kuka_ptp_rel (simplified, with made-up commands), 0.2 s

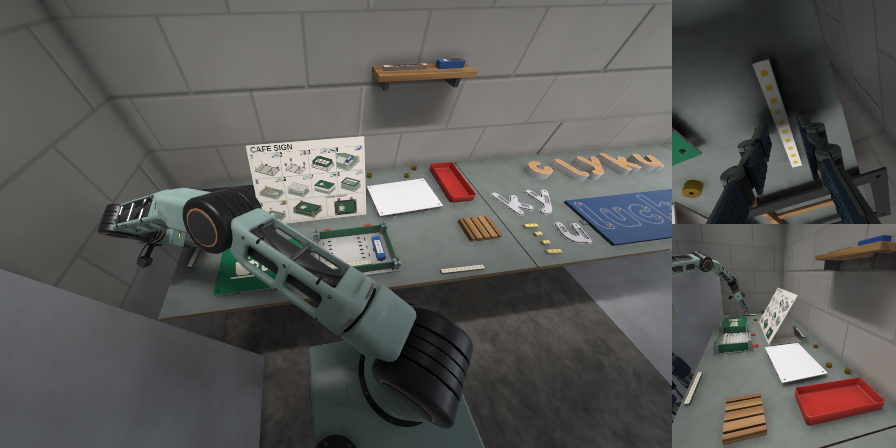R joints -47 72 26 47 -53 62 -92, 507 548 34, 38 -6 -92, 16 99 0, 32. Torso joints 378. Base. Head -8 50. Camera -4 124 690, 63 -9 -77, -15 -99 0

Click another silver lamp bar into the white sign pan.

PTP_REL {A1 -0.19, A2 0.81, A3 -0.17, A4 -0.63, A5 -0.07, A6 -0.27, A7 0.01}
